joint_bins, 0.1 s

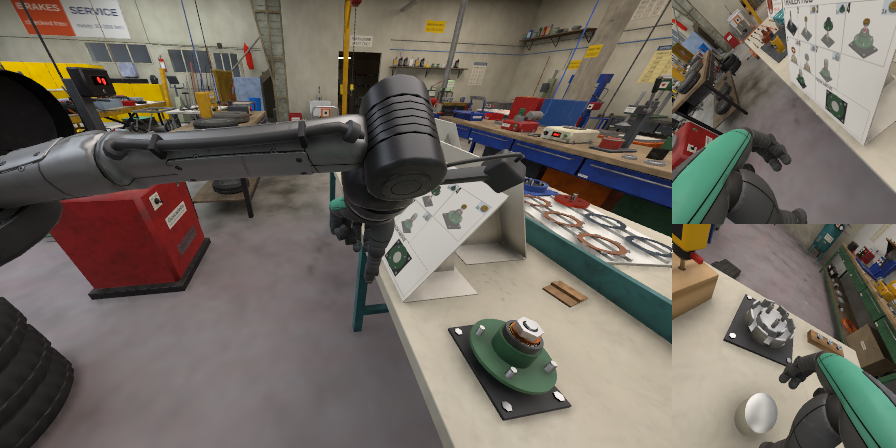R joints -9 75 68 41 18 -78 36, 129 -917 105, 1 1 -100, -27 -96 -1, 70, tips 15 4 125, 24 89 126, 6 90 125, -10 40 66, -21 39 60. L joints 113 11 -82 108 71 -98 90, 405 -101 202, 0 1 -100, -100 9 0, 52, tips 15 -13 125, 24 -80 125, 7 -80 125, -10 -40 66, -22 -39 59. Torso joints 237. Base. Camera 151 -14 430, 84 -13 -53, -14 -99 2

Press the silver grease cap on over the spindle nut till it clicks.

129 129 126 125 129 130 129 187 128 128 128 128 128 128 128 128 128 128 128 128 128 128 128 128 128 128 128 128 128 128 138 128 128 128 128 128 128 128 128 128 128 128 128 128 128 128 128 128 128 128
